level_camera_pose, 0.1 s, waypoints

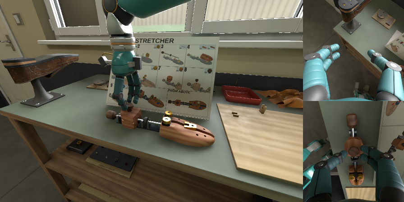R -71 170 321, 0 100 -2, 32 2 95, 31, tips 0 -24 145, 12 24 147, -12 23 146. L -395 -4 263, -23 79 58, 93 0 37, 69, tips 0 44 145, 12 -43 147, -12 -43 147. Base. Head -7 28. Camera 255, 0 46 89, 100 0 0
R482543330500600498532502595031t500500500i500500500m500500500 L401499316477579558593500537069t500500500i500500500m500500500 B500500500 E500500

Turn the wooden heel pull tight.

R483543330500600498486502599031 L401499316477579558593500537070 E504500
